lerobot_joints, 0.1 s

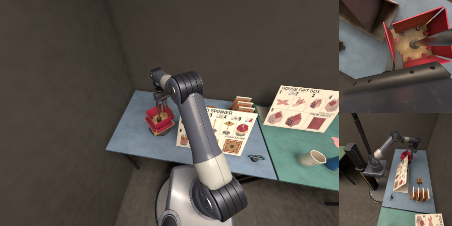R joints -33 60 50 -4 92 -10, 511 274 167, -27 -26 -93, -69 72 0, 2. Torso joints 555. Base. Head 10 53. Camera 15 167 772, 59 10 -80, 17 -99 0
{"j1.pos": -32.9, "j2.pos": 60.2, "j3.pos": 49.5, "j4.pos": -4.2, "j5.pos": 91.7, "j6.pos": -10.4, "grip.pos": 2, "t1.pos": 554.5, "forward.pos": 0.0, "left.pos": 0.0, "turn_left.pos": 0.0, "pan.pos": 9.6, "tilt.pos": 52.8}

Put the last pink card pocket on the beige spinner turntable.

{"j1.pos": -33.5, "j2.pos": 60.5, "j3.pos": 49.7, "j4.pos": -4.2, "j5.pos": 91.3, "j6.pos": -9.7, "grip.pos": 0, "t1.pos": 554.5, "forward.pos": -0.1, "left.pos": -0.2, "turn_left.pos": 0.0, "pan.pos": 9.5, "tilt.pos": 52.8}
